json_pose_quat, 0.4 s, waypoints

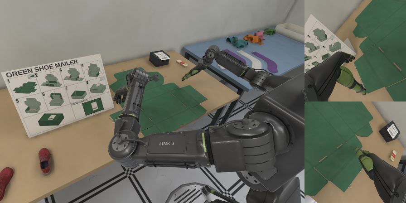R 549 -246 872, -37 -8 -92, 90 20 -38, 28, tips 55 104 74, 26 140 101, 5 154 102, -17 145 98, -39 123 85. L 547 245 898, -17 9 -98, -98 -1 17, 96, tips 15 12 123, 21 -106 124, 4 -106 125, -13 -107 122, -28 -104 102. Base. Camera -10 579 1516, 57 -49 -66, -57 -81 12
{"right": {"position": [0.549, -0.246, 0.872], "rotation": [0.124, -0.614, -0.765, 0.150], "gripper": 0.028, "thumb": [0.055, 0.104, 0.074], "index": [0.026, 0.140, 0.101], "middle": [0.005, 0.154, 0.102], "ring": [-0.017, 0.145, 0.098], "little": [-0.039, 0.123, 0.085]}, "left": {"position": [0.547, 0.245, 0.898], "rotation": [0.030, 0.706, -0.701, -0.093], "gripper": 0.096, "thumb": [0.015, 0.012, 0.123], "index": [0.021, -0.106, 0.124], "middle": [0.004, -0.106, 0.125], "ring": [-0.013, -0.107, 0.122], "little": [-0.028, -0.104, 0.102]}, "base": [0.000, 0.000, 0.000]}

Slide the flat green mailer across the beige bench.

{"right": {"position": [0.557, -0.246, 0.848], "rotation": [0.121, -0.615, -0.765, 0.150], "index": [0.027, 0.143, 0.097], "ring": [-0.018, 0.145, 0.098], "little": [-0.040, 0.123, 0.084]}, "left": {"position": [0.597, 0.239, 0.835], "rotation": [0.030, 0.706, -0.701, -0.098]}}
